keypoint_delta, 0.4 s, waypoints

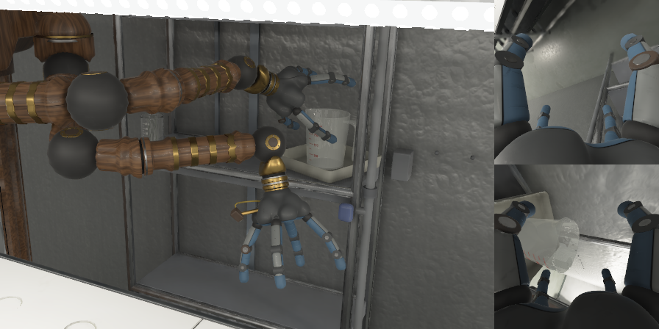R 204 300 1455, 77 37 52, 61 -66 -44, 190, tips 0 -105 179, 104 0 179, 0 104 179, -110 0 179. L 106 595 1084, 19 92 -33, -94 27 20, 195, tips 0 110 179, 110 0 179, 0 -110 179, -110 0 179. Camera 1916, 0 31 95, 100 -2 0

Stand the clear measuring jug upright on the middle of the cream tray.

R429468450496503503503498500i500500500m500500499r504500500 L498500498501500500501499500
